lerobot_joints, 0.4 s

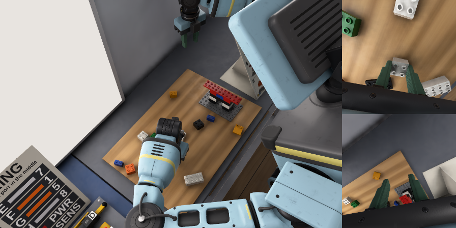R joints 124 19 -82 55 87 -99 55, 663 -180 935, 0 0 -100, -33 -94 0, 41. L joints 109 46 -94 111 -103 82 -10, 469 204 757, 0 0 -100, -97 -23 0, 31. Torso joints 345. Base. Camera 153 535 1741, 37 -41 -83, -79 -61 -6
{"right_j1.pos": 124.4, "right_j2.pos": 19.2, "right_j3.pos": -82.2, "right_j4.pos": 54.8, "right_j5.pos": 87.4, "right_j6.pos": -98.7, "right_j7.pos": 55.0, "right_grip.pos": 37, "left_j1.pos": 108.7, "left_j2.pos": 45.5, "left_j3.pos": -93.8, "left_j4.pos": 110.7, "left_j5.pos": -102.8, "left_j6.pos": 81.6, "left_j7.pos": -10.2, "left_grip.pos": 28, "t1.pos": 344.9, "forward.pos": 0.0, "left.pos": 0.0, "turn_left.pos": 0.0}

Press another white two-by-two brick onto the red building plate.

{"right_j1.pos": 124.2, "right_j2.pos": 19.2, "right_j3.pos": -82.3, "right_j4.pos": 54.8, "right_j5.pos": 87.4, "right_j6.pos": -98.5, "right_j7.pos": 55.0, "right_grip.pos": 37, "left_j1.pos": 111.4, "left_j2.pos": 36.2, "left_j3.pos": -93.4, "left_j4.pos": 112.2, "left_j5.pos": -100.7, "left_j6.pos": 84.9, "left_j7.pos": -3.2, "left_grip.pos": 0, "t1.pos": 346.5, "forward.pos": 0.1, "left.pos": -0.1, "turn_left.pos": 0.0}
